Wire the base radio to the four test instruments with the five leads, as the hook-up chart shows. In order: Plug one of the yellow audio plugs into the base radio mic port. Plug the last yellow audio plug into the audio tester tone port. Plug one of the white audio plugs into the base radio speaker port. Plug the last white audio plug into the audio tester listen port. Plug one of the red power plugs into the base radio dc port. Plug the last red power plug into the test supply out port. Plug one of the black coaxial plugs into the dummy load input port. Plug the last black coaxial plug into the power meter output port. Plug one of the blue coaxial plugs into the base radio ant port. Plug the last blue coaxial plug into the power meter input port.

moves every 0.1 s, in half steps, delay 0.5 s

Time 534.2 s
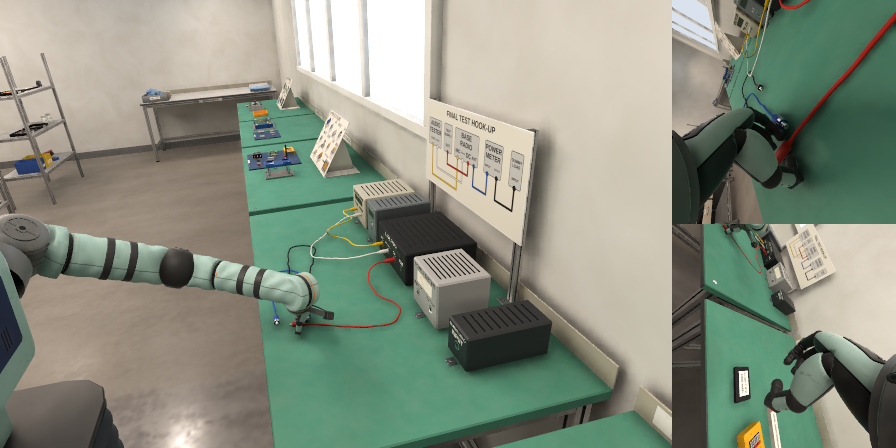C525 R471625299533594497559482579015t514520590i514559591m505536562e388562241 L464676476476597502495501400015t514480590i514441591m505463562e400618462

Li500504501
Li500504501
Lt500498500i500504501
Lt500498500i500504501
L497502499t500497500i500504501
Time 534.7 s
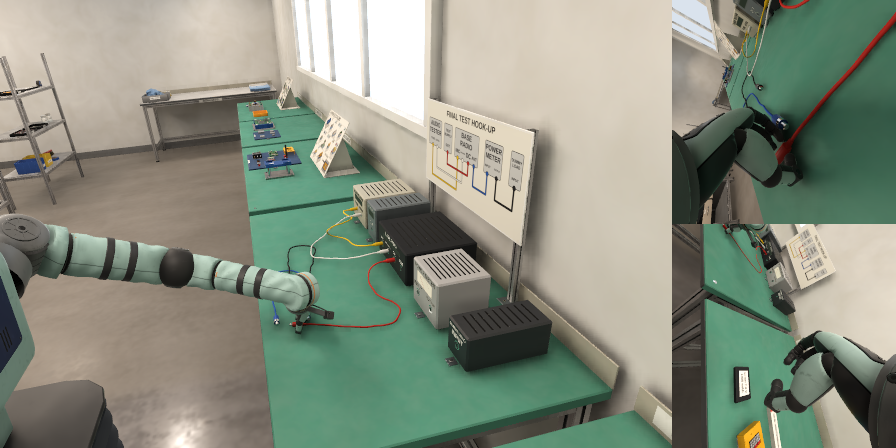C525 R471625299533594497559482579015t514520590i514559591m505536562e389562241 L464676477476597502495500400010t514477590i514444591m505463562e400618462

Li500504501
Lt500501500i500501500
Lt501497498i501504498m500500499
Lt501492496i501507496m500500497
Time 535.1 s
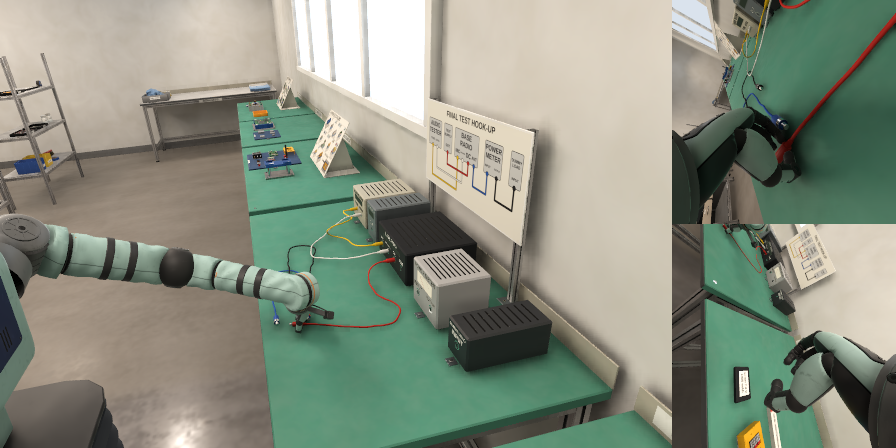C525 R471625299533594497559482579015t514520590i514559591m505536562e389562241 L464676477476597502495500400006t514474590i515448591m505463562e400618462

Lt502491496i502508496
Lt502490496i502509496m500500497
Lt501491496m500500497
hold
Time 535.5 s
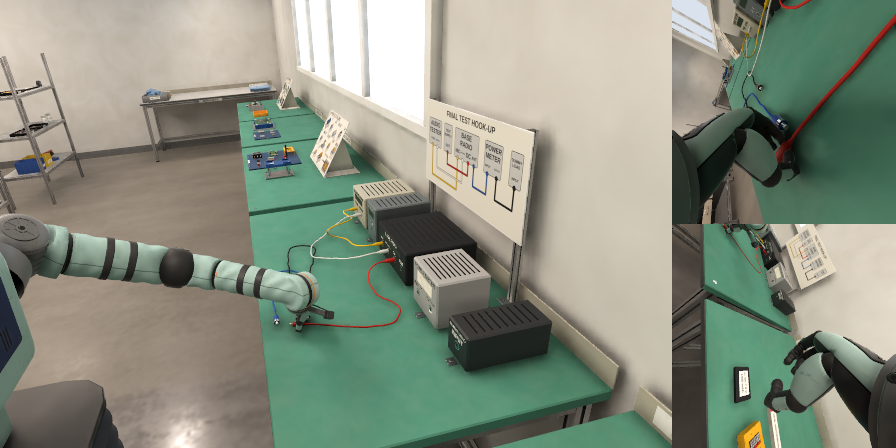C525 R471625299533594497559482579015t514520590i514559591m505536562e389562241 L464676477476597501495500400004t514473590i515450591m505463562e400618462

Lm500500497
hold
L497498499
L497484499499500498500m500500498
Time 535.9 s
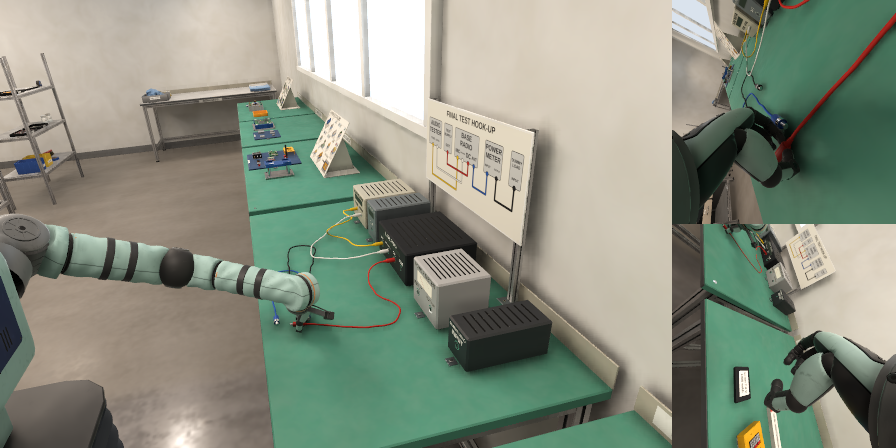C525 R471625299533594497559482579015t514520590i514559591m505536562e389562241 L464676477476597501495500400001t515472589i516451590m505463559e400618462

L496468501500502496500
L494462502503508486500t502495498i500506497m500500498
L490464502505514479500t501496499i499505498m500499498
L488470503506520476500t502495498i500506497
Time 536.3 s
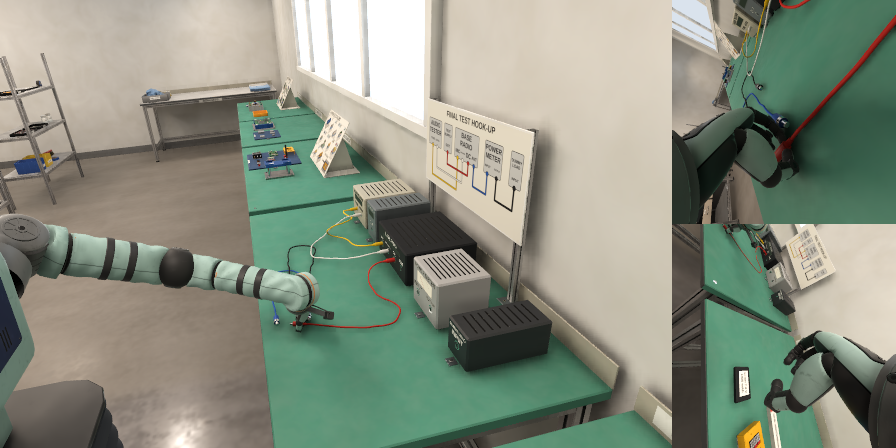C525 R471625299533594497559482579015t514520590i514559591m505536562e389561241 L464676476476597501495500400001t514471589i517451590m505463556e400618462

L486474503506526476500t501493497i500507497e456494552
L484478502506528478500t501491496i501508496
L484480502506528478500t501490495i502509495
L482480503508528476500
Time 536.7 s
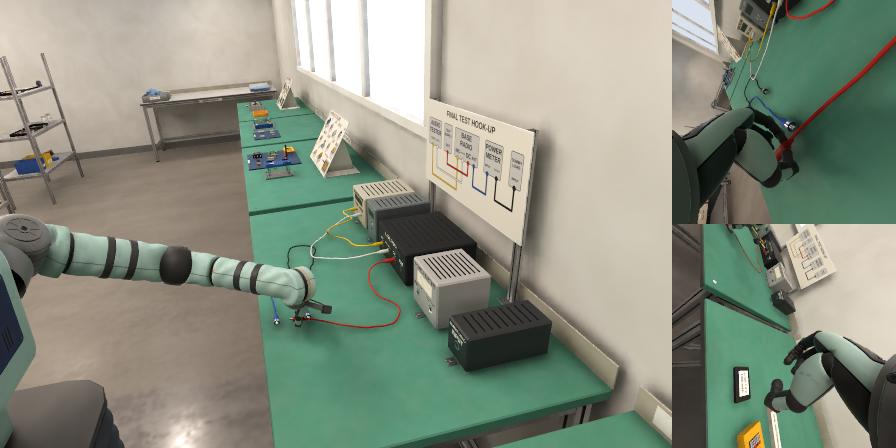C525 R471625300533594497559482579015t514520590i514559591m505536562e388562241 L464670476483599504491502400002t515472590i517451591m505463554e394619469

L478482504508528476500t501490495i502510495
L475486503509528479500
L474486504510530481500
L472486505508530482500
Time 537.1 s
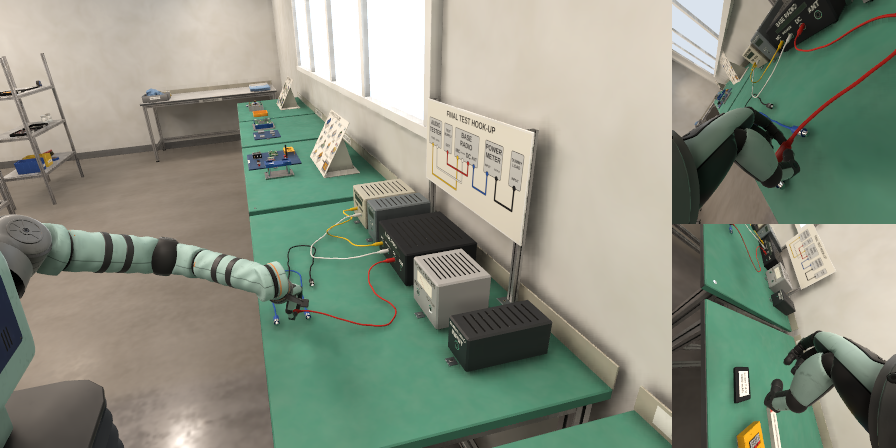C525 R471625300533594497559482579015t514520590i514559591m505536562e388562241 L462665477503599510472511404002t515472590i515452591m505462552e383617481

L469488504509532486500
L469488504509534496500
L469488504509534507500e466452528
L469488504509534512500e471448524
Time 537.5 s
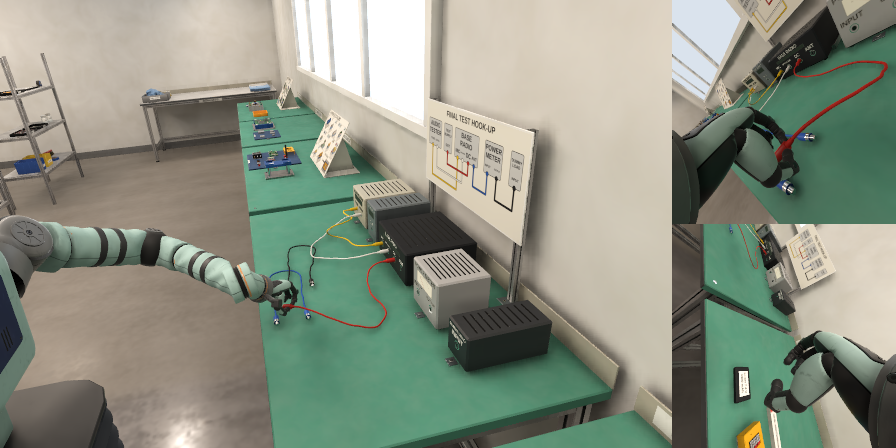C525 R471625300533594497559482579015t514520590i514559591m505536562e388562241 L458661478522596514455523414002t515471590i516452591m505462552e371614490

L471486503509534512500e469450521
L469486504511534511500
L469486504512534508500t502491497i501509495
L469486504511534506500t502492497
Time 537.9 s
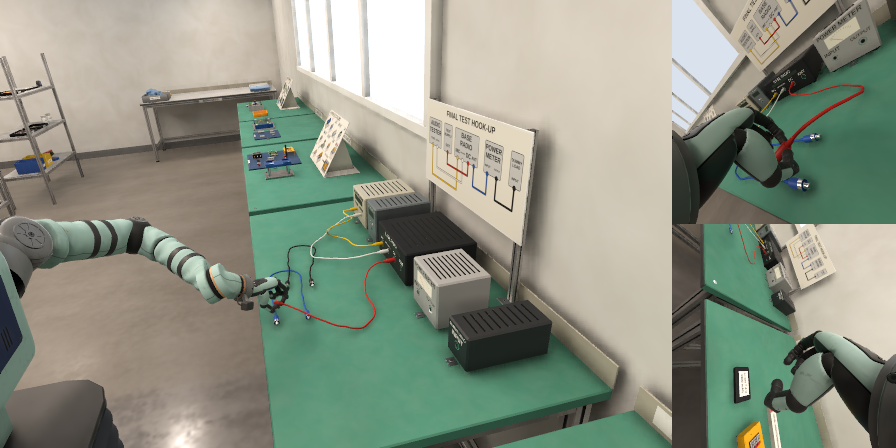C525 R471625300533594497559482579015t514520590i514559591m505536562e389562241 L452659478532594514437532429002t515471590i516452591m505462552e361607496

L469488504510534503500t502491497
L475490503509528501500t502490495i501510494
L482490503506520500500t502491496i501509495
L490494502504510499500t501495498i500506497
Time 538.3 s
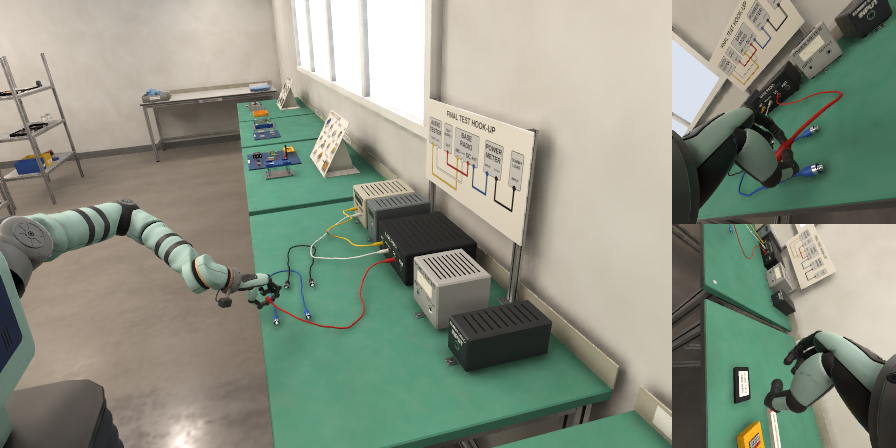C525 R471625300533594497559482579015t514520590i514559591m505536562e389561241 L445657479528595515419531451002t515471590i516452591m505462552e354596501

L496496500502504499500t501496499i501504498
hold
Lt500495498i501505498
hold
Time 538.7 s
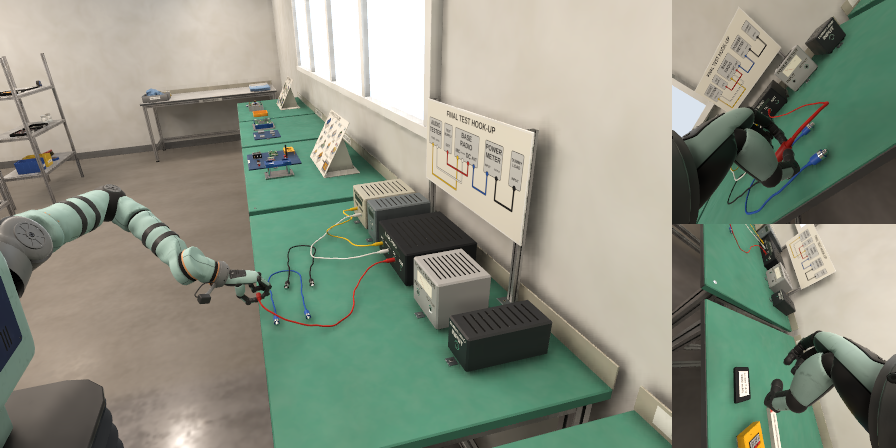C525 R471625300533594497559482579015t514520590i514559591m505536562e389561241 L440655480529594516409533474002t515472590i515452591m505462552e347589502

hold
hold
hold
B501502499
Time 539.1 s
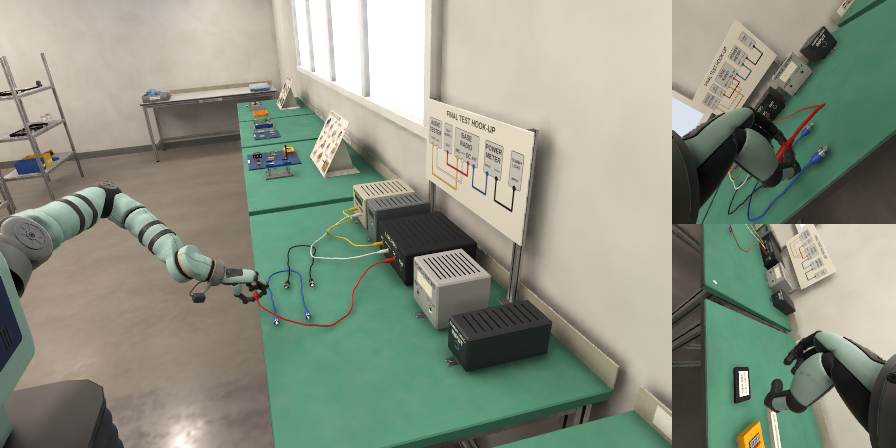C525 R471625300533594497559482579015t514520590i514559591m505536562e389561241 L439654480530594516409533477003t516472591i516452591m505462552e347588502

B503507498
B507515495
L498502507498500501500 B510522493
B513529491
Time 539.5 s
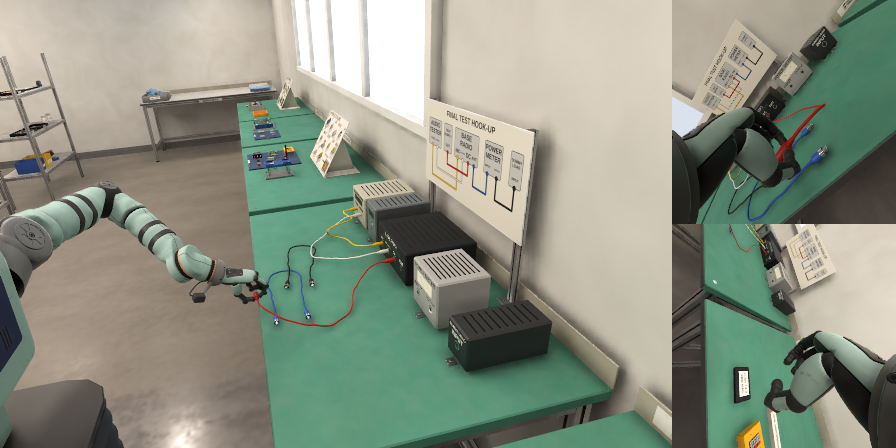C525 R471625300533594497559482579015t514520590i514559591m505536562e389561241 L439654480530594516409533477003t516472591i515452592m505462552e347588502

B517536488
L499498503 B520543486
B522547485
B524552483
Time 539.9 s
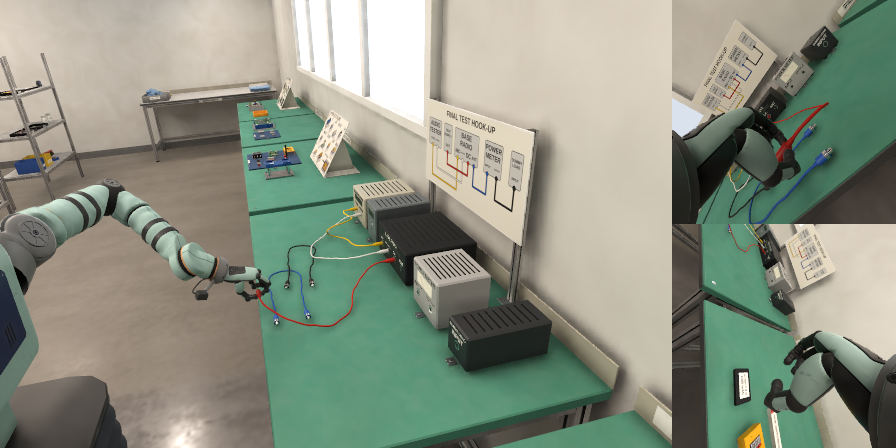C525 R471625303533594497560481578015t514520590i514559591m505536562e389561247 L442654484530594515408533478003t516472591i515452592m505462552e350588509

B526556482
B528559481
B529561480
B530563480
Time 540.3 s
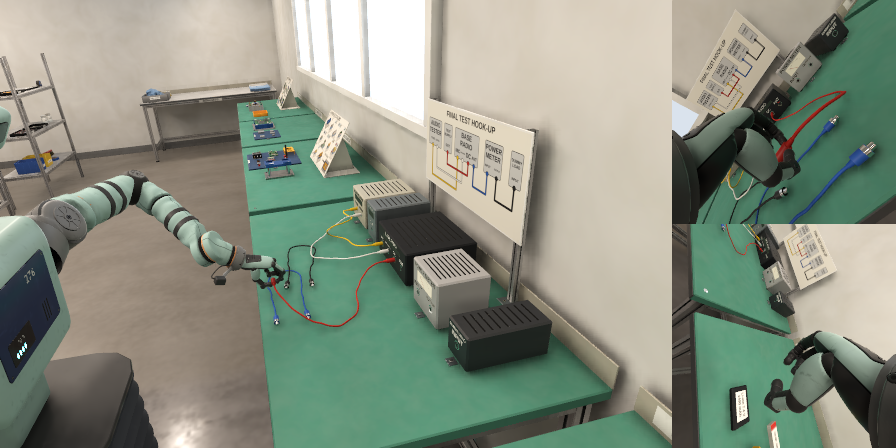C525 R473625319533594495563482575015t514520590i514559591m505536562e388561265 L451654500531594514407533482003t516472591i515452592m505462552e360588528

B530563480
B530563480
B529562480
B528560480
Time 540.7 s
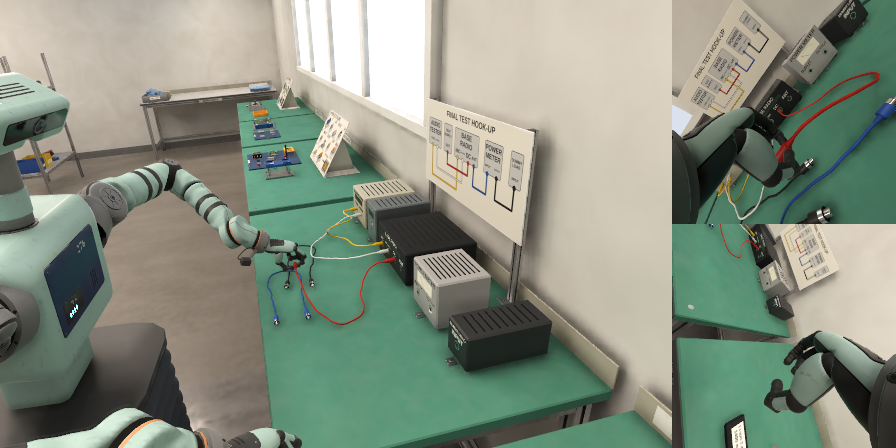C525 R476625339532594494568482571015t514520590i514559591m505536562e388561290 L465654521531594512406533487003t515472591i515452592m505462552e376588554

B526556482
B525553483
B523548484
B520543486
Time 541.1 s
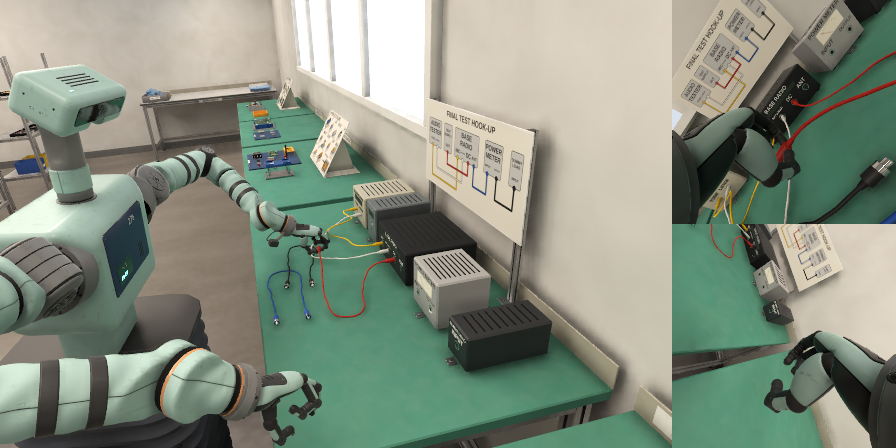C525 R481625361532594491572482567015t514520590i514559591m505536562e390561318 L481654544532594510406533493003t515472591i515452592m505462552e394588582

B517537488
B514531490
B511524493
B508516495
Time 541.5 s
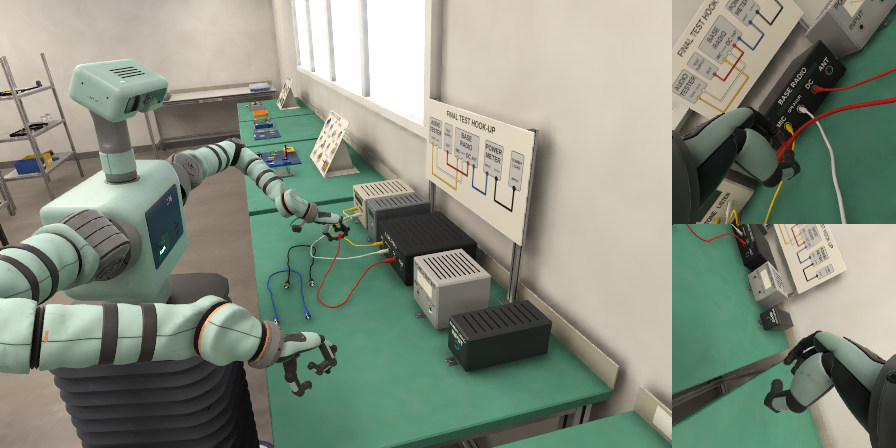C525 R486625380531594490575482563015t514520590i514559591m505536562e393561341 L496655562533594508406533498003t515472591i515452592m505462552e411588604

B504509497
hold
hold
hold
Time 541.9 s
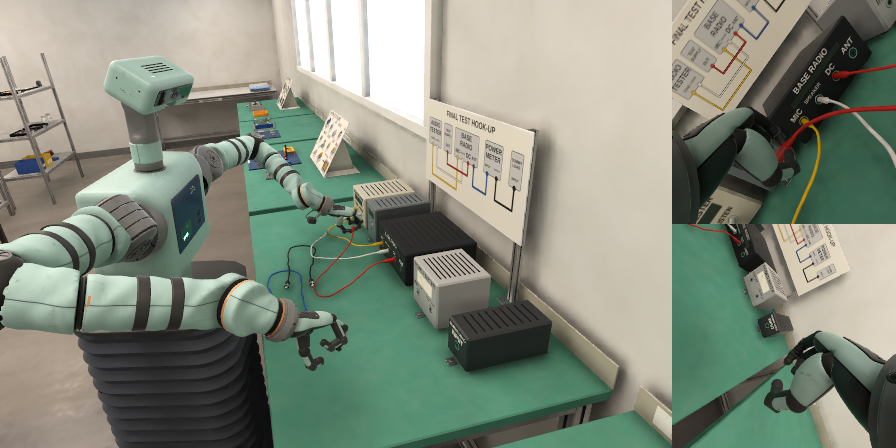C525 R490625390531594489577482561015t514520590i514559591m505536562e395561354 L505655572533594507406533501003t515472591i515452592m505462552e422588617

Lt500496498i501506496
hold
hold
hold
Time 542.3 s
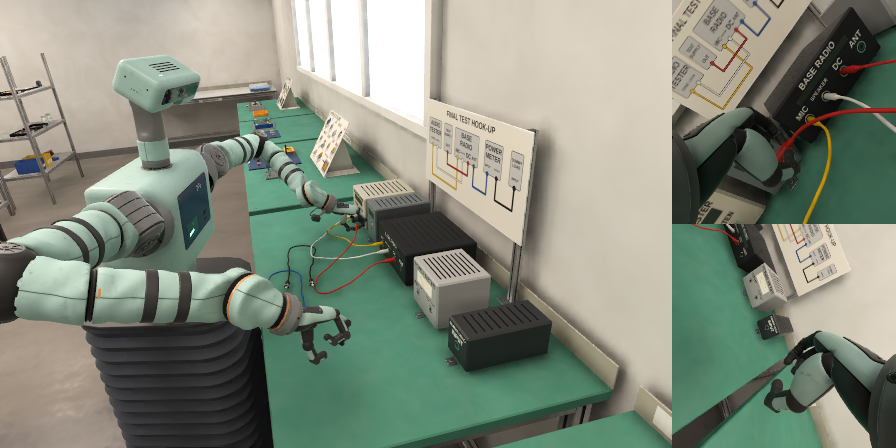C525 R490625391531594489578482560015t514520590i514559591m505536562e396561356 L507654573533594507406533501003t515472591i515452592m505462552e423588619

hold
L494498500504508499500
L491498504507518497500
L488500509509528494500
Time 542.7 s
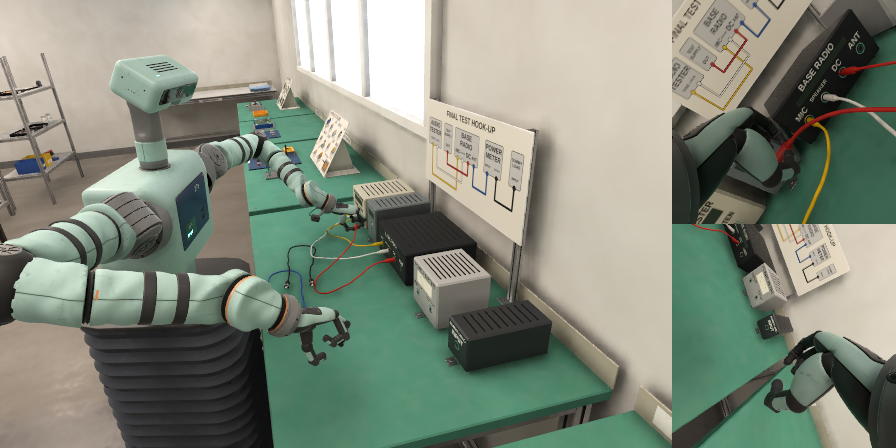C525 R490625391531594489578482560015t514520590i514559591m505536562e396561356 L507654573533594507406533501003t515473590i515452591m505462552e423588619

L487502510511532496500
L487502510512534497500
L487502510513534499500
L486502508512534504500t500495498i501505498
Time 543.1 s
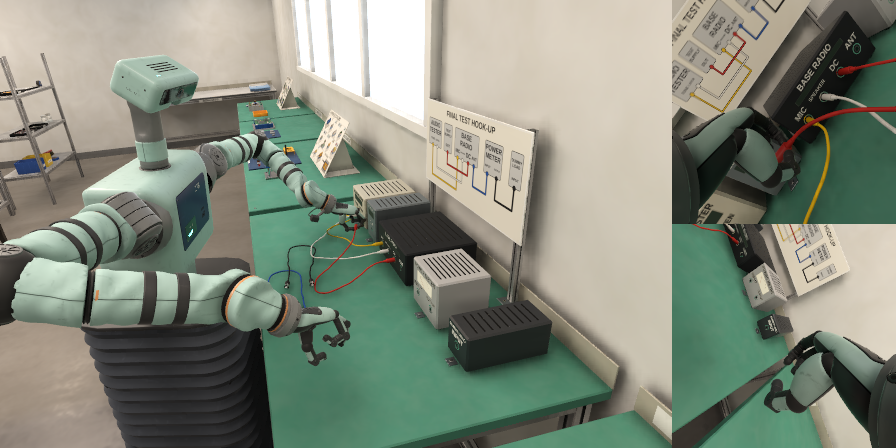C525 R490625391531594489578482560015t514520590i514559591m505536562e396561356 L506654574534594507406534508003t515473590i515452591m505462552e422587620

L486500508513534506500
L486500508514532507500t500494498
L488502507514532507500
L488502507514532509500
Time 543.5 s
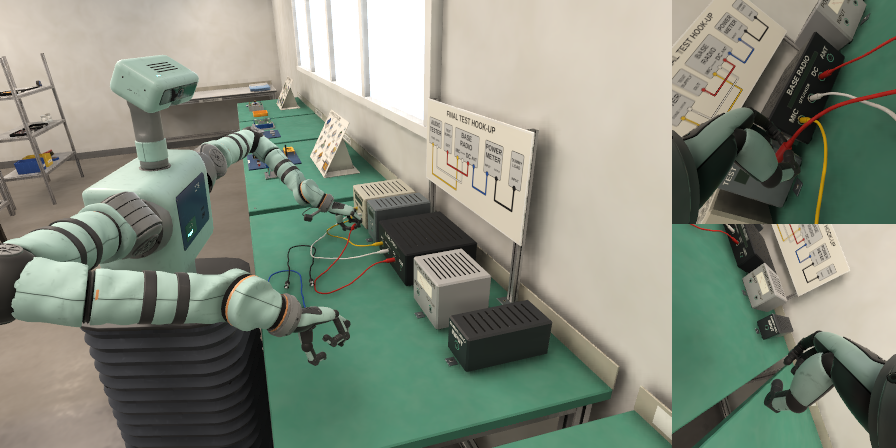C525 R490625391531594489578482560015t514520590i514559591m505536562e396561356 L504655576538592507413534535003t515473590i515452591m505462552e418583621

L488500507515532511500
L488500507514532509500
L488502507514532507500t501493497i501506496
L486504508512534508500t501492497i501507496
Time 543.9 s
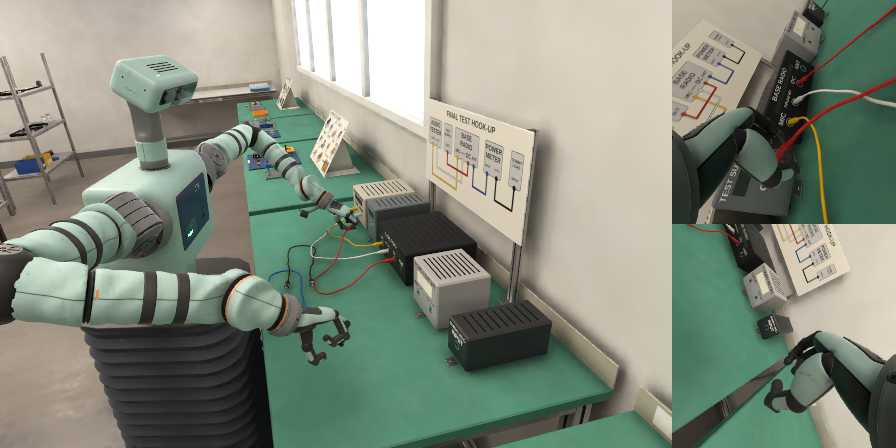C525 R490625391531594489578482560015t514520590i514559591m505536562e396561356 L501656577535593507423525559003t514473590i516452591m505462552e418578621

L487502510513534510500t501491496i501508495
L487504511513534510500t501490496i502509495
L487504511510534509500t501489495i502510494e525486486
L487504510507534508500t501491496i502509495e515502494
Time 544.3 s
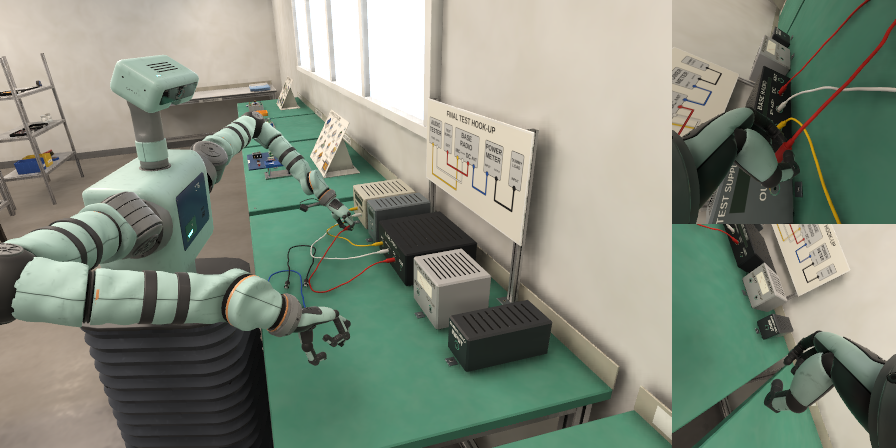C525 R490625391531594489578482560015t514520590i514559591m505536562e396561356 L499657579531594509439513578003t514473591i516452591m505462552e424569618

L487508510506532509500t501492497i501508496e517504493
L486510514501522508500t501496499i499505498e510510498
L485514517498510507500e498518505
L488512513e496516506
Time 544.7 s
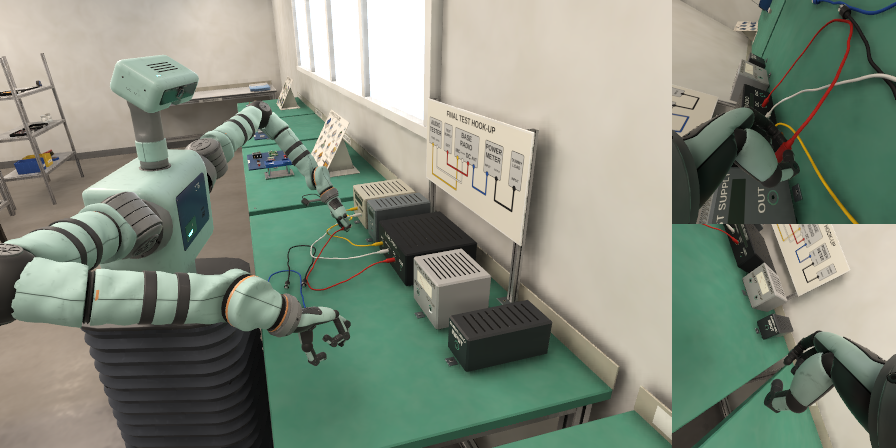C525 R490625391531594489578482560015t514520590i514559591m505536562e396561356 L496658581528595509461503592002t514472590i516452591m505462552e431562614

L493508509i501505497e499510503
L496502506e497508503
Le497508503
hold
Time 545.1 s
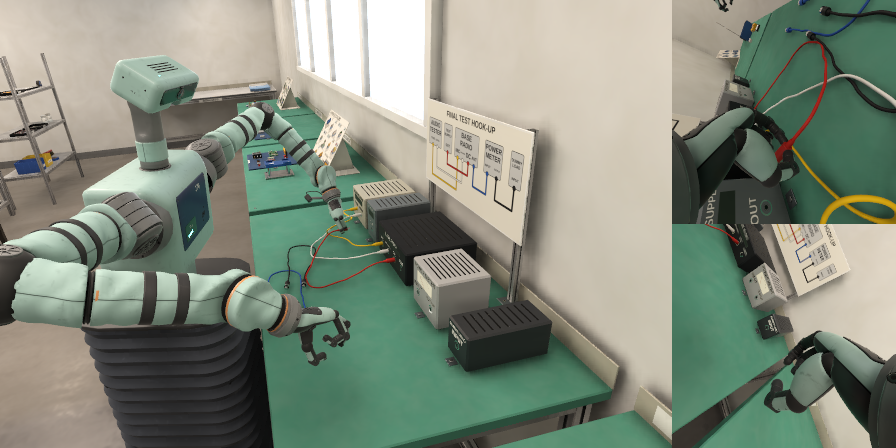C525 R490625391531594489578482560015t514520590i514559591m505536562e396561356 L493661584524597506477500597003t514473591i516452591m505462552e432564614

hold
L498498501498500501500
hold
hold
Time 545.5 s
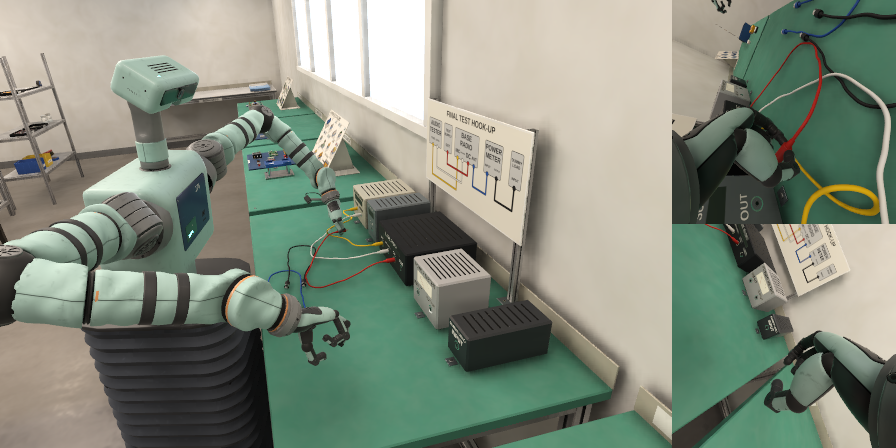C525 R490625391531594489578482560015t514520590i514559591m505536562e396561356 L493663585524597506477500597003t515473591i516452591m505462552e431566615

hold
hold
hold
Lt501494497
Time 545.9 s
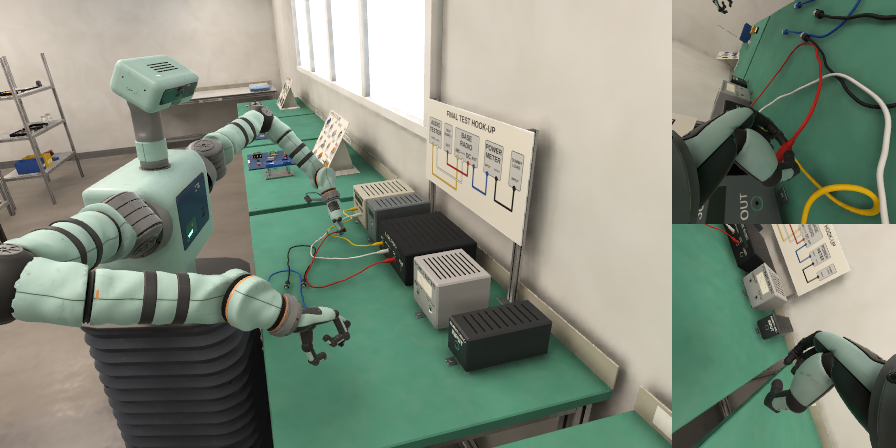C525 R490625391531594489578482560015t514520590i514559591m505536562e396561356 L493663585523597505477500597003t515473591i516452591m505462552e431566615

L507498502
L527502509
L548508518501500502500
L566512521500502504500
L570510520t501494497
L558504516t501492497i501506497
L537500511t501491496i501507496
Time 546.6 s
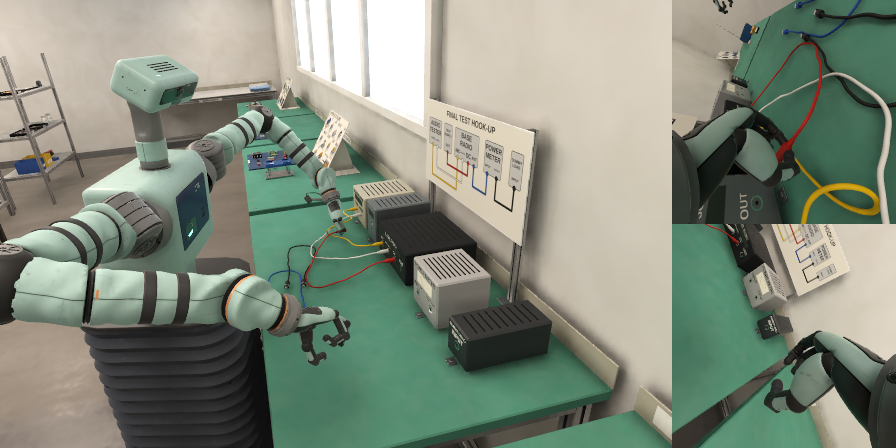C525 R490625391531594489578482560015t514520590i514559591m505536562e396561356 L494663586523597505477500597003t515473591i516452591m505462552e433568614

L517498504t501490495i502508495
L505496502
Lt500494498i500505498
Lt500496498
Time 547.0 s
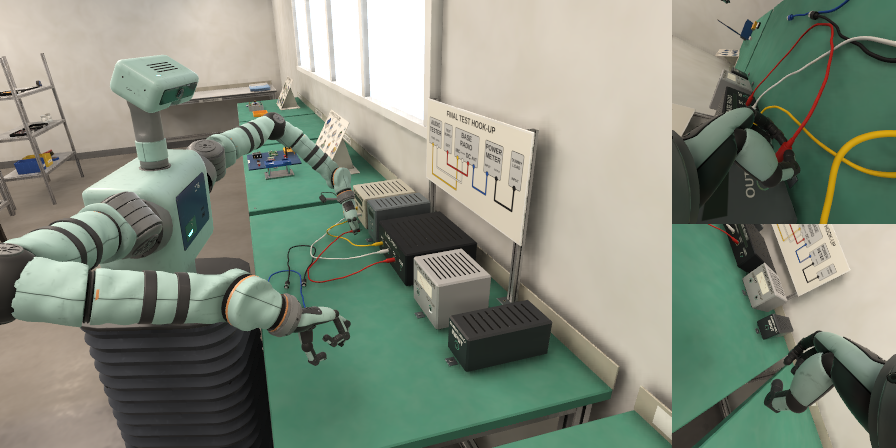C525 R491625391531594489578482560015t514520590i514559591m505536562e396561356 L508666590521598504478500598003t515473591i516452591m505462552e444574609

hold
Lt501495498
hold
L499496503
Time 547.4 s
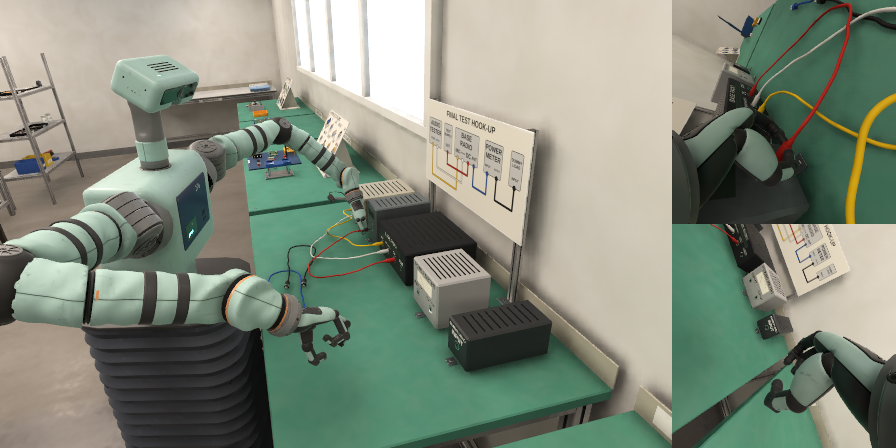C525 R490625391531594489578482560015t514520590i514559591m505536562e396561356 L512666591521598505478500598002t515472590i518452591m505462552e446575607

L501496504
L503498503
L504498500
L504496500
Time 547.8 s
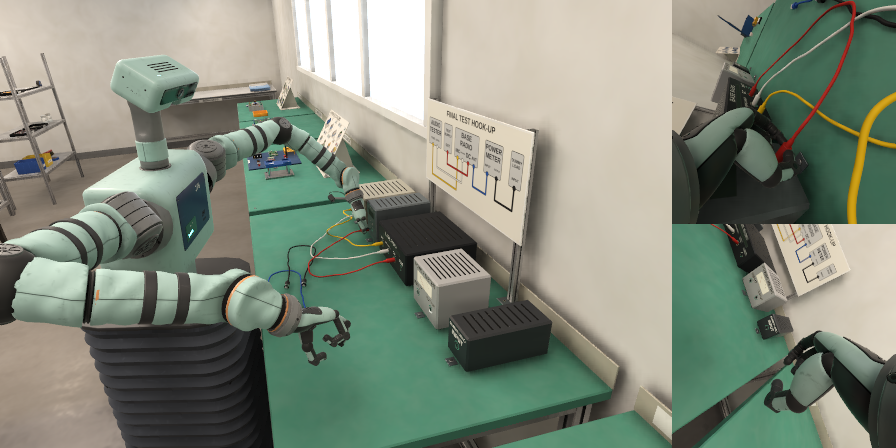C525 R490625391531594489578482560015t514520590i514559591m505536562e396561356 L512666591521598505478500598003t515473591i515452592m505462552e446575607

L503496501
L505496502t500494497i501506497
Lt500493497i501507496
Lt501492496i502508495
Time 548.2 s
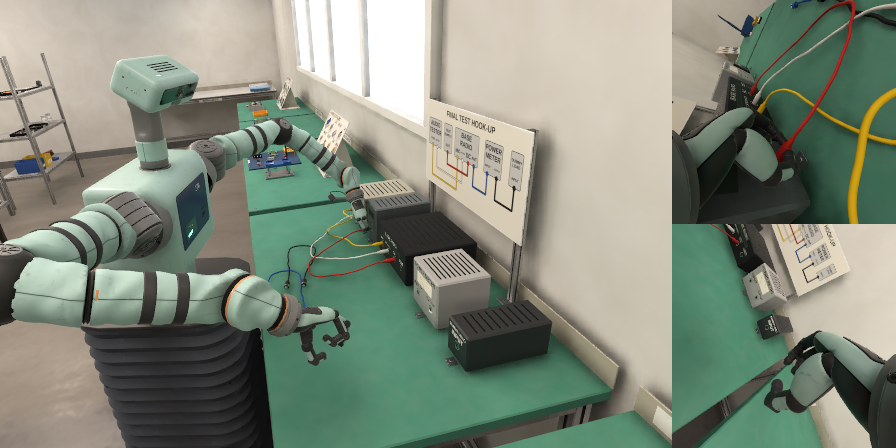C525 R490625391531594489578482560015t514520590i514559591m505536562e396561356 L513666592521598505478500598003t515473591i515452592m505462552e447576607

Lt501491496i502509495
Lt501490495
Lt500489495i501510494
L503498501t501485493i502513492
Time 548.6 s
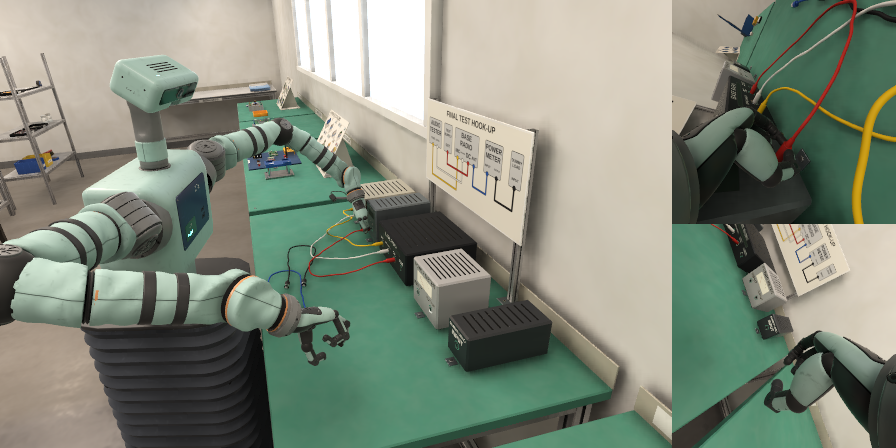C525 R490625391531594489578482560015t514520590i514559591m505536562e396561356 L514666592521598505478500598003t515472590i515452591m505462552e447576607

L505500502t501482490i503516489
L506500504
L507496506i504517488
L509494507
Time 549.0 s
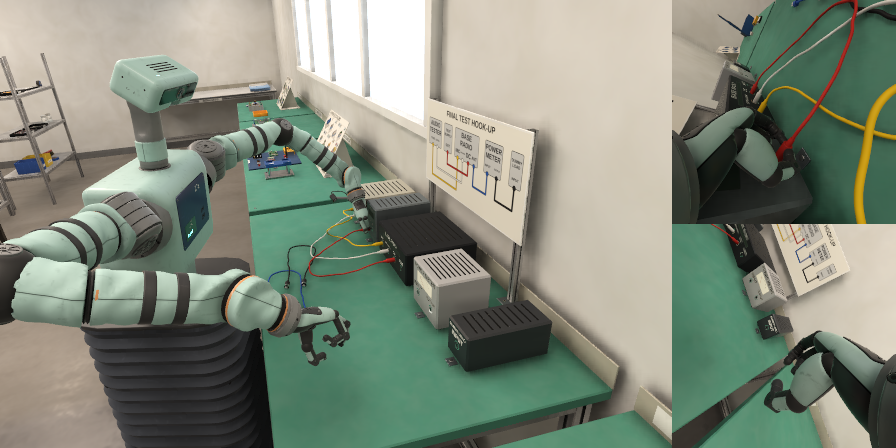C525 R490625391531594489578482560015t514520590i514559591m505536562e396561356 L514666592521598505478500598002t516472590i516452591m505462552e447576607

L509494505
L510494503
L512496502
L512498504
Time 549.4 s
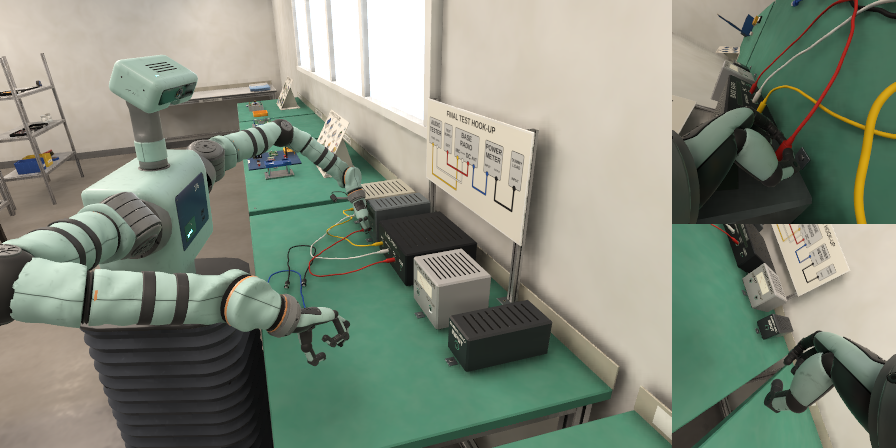C525 R490625391531594489578482560015t514520590i514559591m505536562e396561356 L514666592521598505478500598001t516471589i515452591m505462552e448577606

L513500506
L514500507
L514498509
L512496508
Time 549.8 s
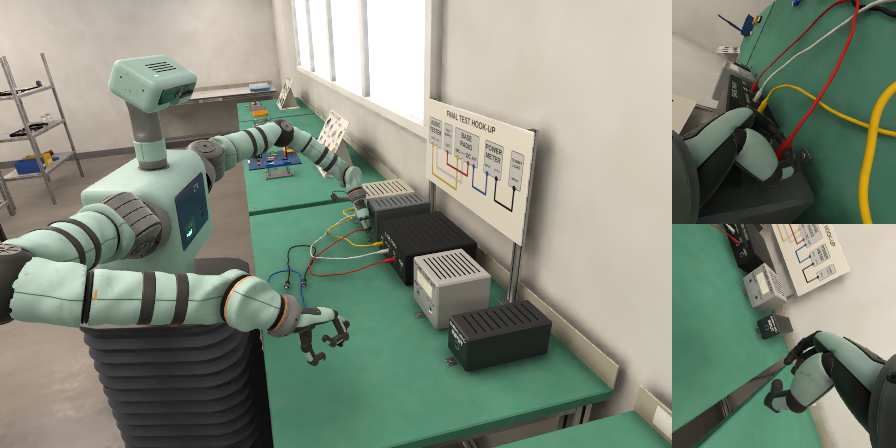C525 R490625391531594489578482560015t514520590i514559591m505536562e396561356 L515666592521598505478500598001t516471589i516452591m505462552e448577606

L512494508
L516494507499500503500
L517496504
L517498504
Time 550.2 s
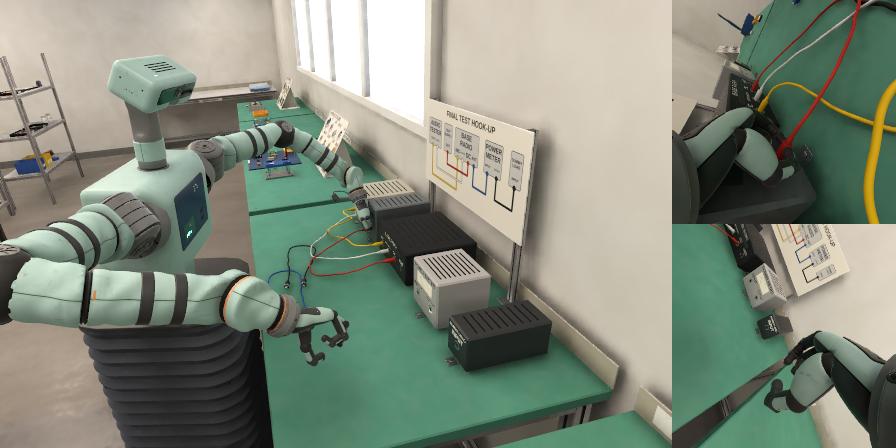C525 R490625391531594489578481560015t514520590i514559591m505536562e396561356 L516666592522597505478500598001t516471589i516452591m505462552e449578605

L517498506
hold
hold
L508496503
L498496501
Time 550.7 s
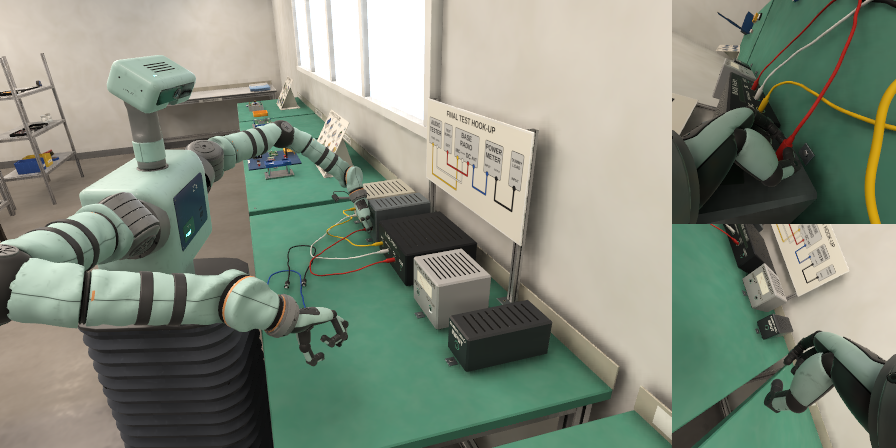C525 R489625391531594489577481560015t514520590i514559591m505536562e396561356 L516666592523597506477500597001t516471589i516452591m505462552e449578605

L495496498
L493496498
L490496497
L490496497
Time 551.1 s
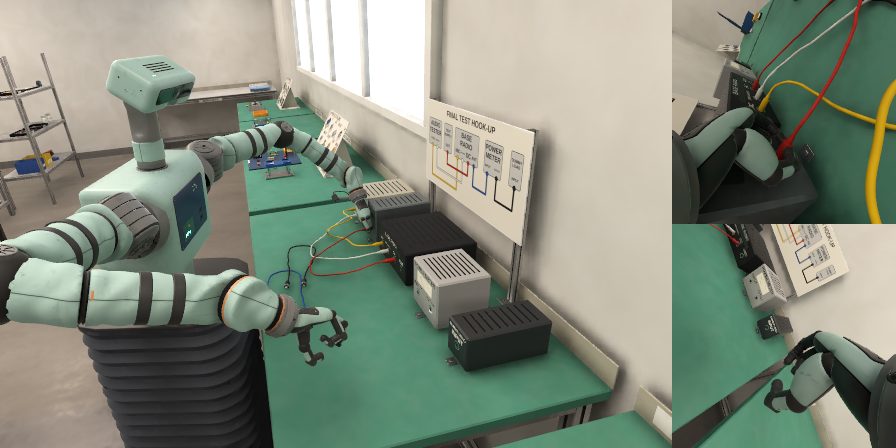C525 R489625391531594489578481560015t514520590i514559591m505536562e396561356 L516666592523597506477500597001t517471589i516452591m505462552e449578605

Lt502485491i503516490
Lt503483490i504517489
hold
hold
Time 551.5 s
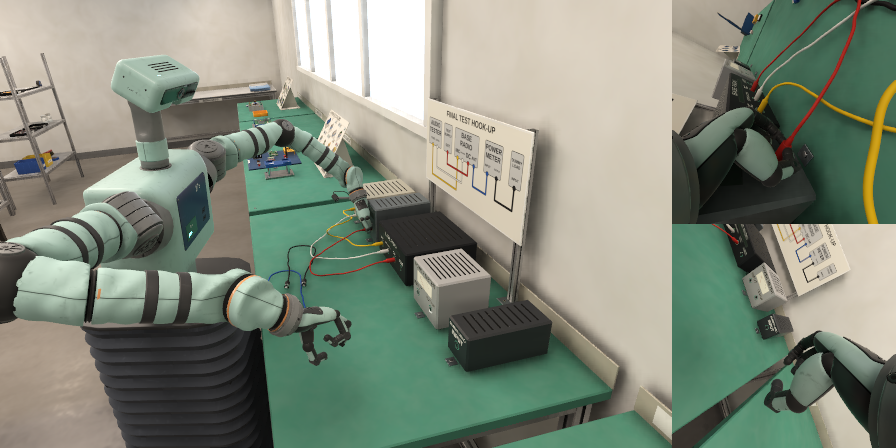C525 R491625391531594489578482560015t514520590i514559591m505536562e396561356 L516666592522598505478500598001t515470589i515452591m505462552e448577606

L502496499
L509496501
Lt502484491i503516489
Lt501488494i502512493
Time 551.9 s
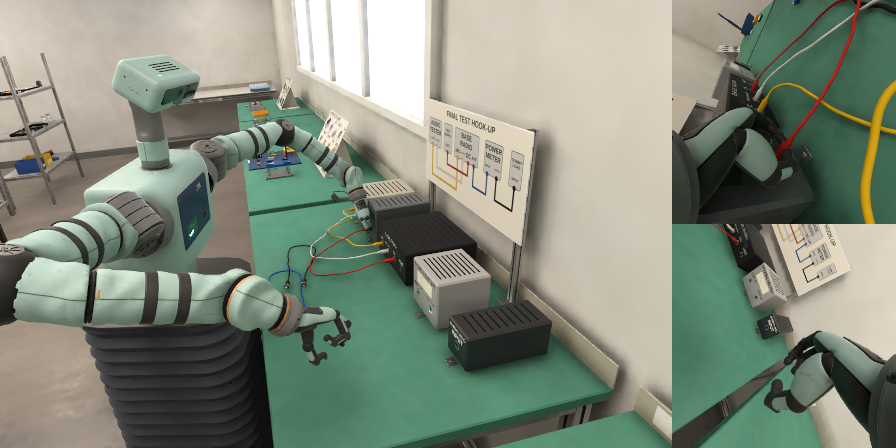C525 R491625391531594489578482560015t514520590i514559591m505536562e396561356 L515666592521598505478500597001t515470590i515452592m505462552e448577606

L500498500t500496498i501505498
L497498499t499500500i499500500
Lt499501500i498499500
Lt499501500i499498500
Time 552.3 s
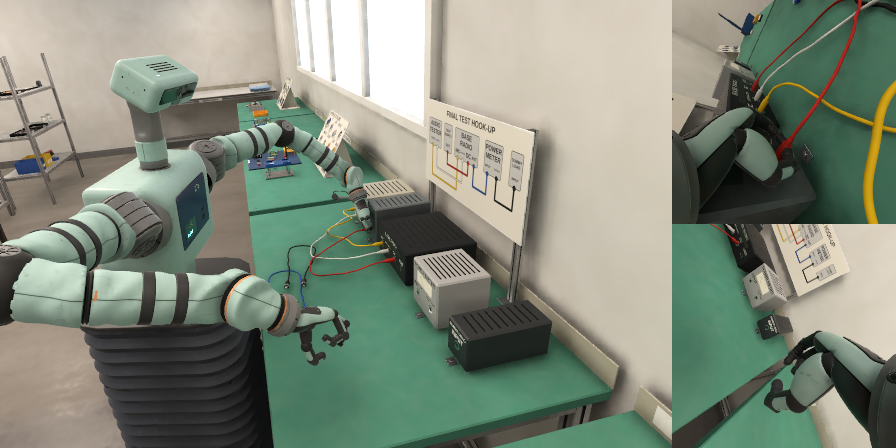C525 R490625391531594489578481560015t514520590i514559591m505536562e396561356 L516666592521598505478500598001t516470590i515452592m505462552e449578606

Lt499502499i499498499
L498494501t499505500i498493499m500500502
L498476501t499510500i499491499m500501505
L497456499501500497500t499507501i499493500
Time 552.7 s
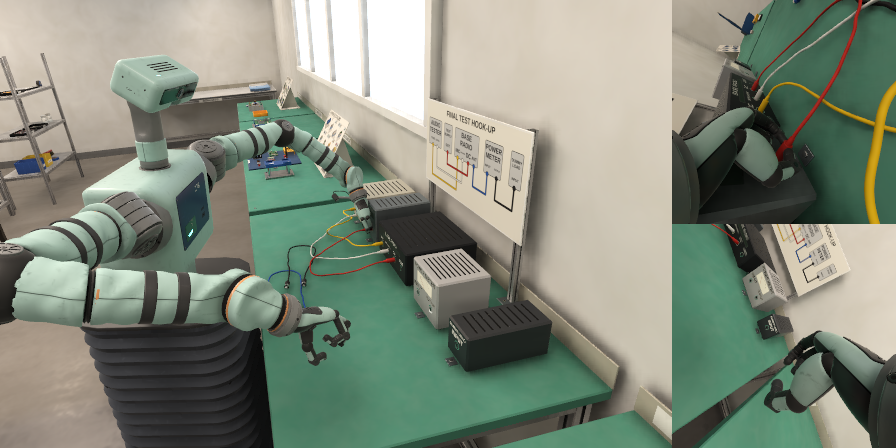C525 R490625391531594489578482560015t514520590i514559591m505536562e396561356 L516666592521598505478500597003t516472590i516450592m505462552e448577606

L492432497503500492500t499503501m500500505
L490416496504500490500m500500505
L490424496506500487500
L492444497504500490500m500501503
